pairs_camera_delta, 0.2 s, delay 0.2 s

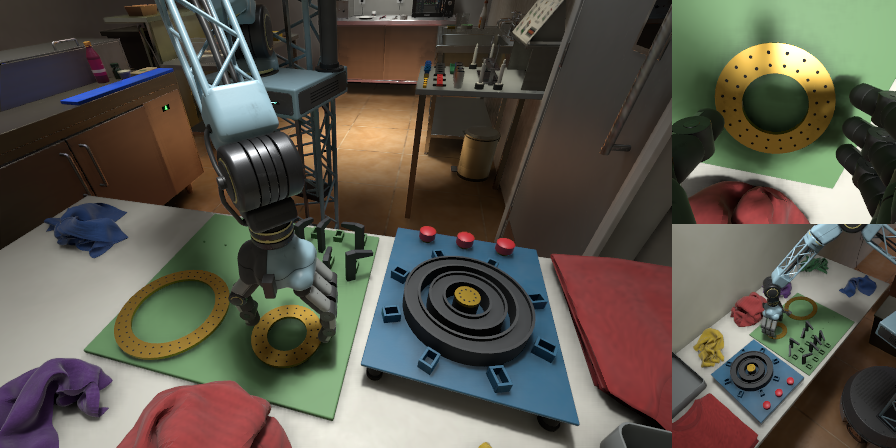R -81 158 564, 4 80 60, 100 0 -5, 104, tips 0 -65 176, 30 63 178, 0 63 178, -30 62 178. Camera 533, -3 -80 -60

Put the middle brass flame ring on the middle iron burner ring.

position x=-5 y=+11 z=+8 rotation rx=-0.1 ry=-0.1 rz=+0.2 grip=+1 thumb thumb_x=+0 thumb_y=+0 thumb_z=+0 index index_x=+0 index_y=+0 index_z=+0 middle middle_x=+0 middle_y=+0 middle_z=+0 ring ring_x=+0 ring_y=+0 ring_z=+0
